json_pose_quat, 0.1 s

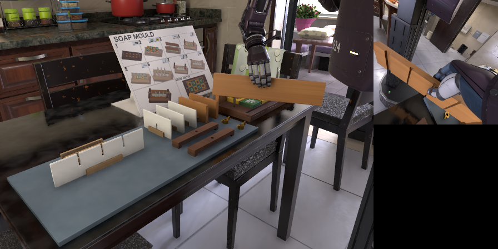R 145 -403 907, -21 18 -96, 13 98 15, 10, tips 13 26 105, 18 49 106, 4 49 106, -11 47 103, -23 47 92. Base. Camera 349 471 1166, 4 -91 -42, -100 -4 -1
{"arm": {"position": [0.145, -0.403, 0.907], "rotation": [0.111, -0.055, -0.989, -0.083], "gripper": 0.010, "thumb": [0.013, 0.026, 0.105], "index": [0.018, 0.049, 0.106], "middle": [0.004, 0.049, 0.106], "ring": [-0.011, 0.047, 0.103], "little": [-0.023, 0.047, 0.092]}, "base": [0.000, 0.000, 0.000]}

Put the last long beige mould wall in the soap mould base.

{"arm": {"position": [0.130, -0.428, 0.904], "rotation": [0.119, 0.026, -0.990, -0.066], "gripper": 0.000, "thumb": [0.012, 0.038, 0.101], "index": [0.017, 0.043, 0.104], "middle": [0.004, 0.045, 0.105], "ring": [-0.010, 0.047, 0.102], "little": [-0.023, 0.047, 0.091]}}
